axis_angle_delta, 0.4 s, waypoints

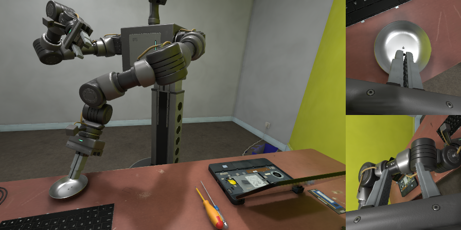R 499 53 416, 33 82 -47, 30 -56 -77, 40. L 634 146 41, 54 7 -84, 13 -99 0, 3. Camera 835 606 389, -82 -48 -32, -52 85 5

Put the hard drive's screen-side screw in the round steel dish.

right position: 0.0 0.0 0.0
left position: -0.1 0.0 -0.3; rotation: 0.23 0.86 0.45 0.1; gripper: 0.0
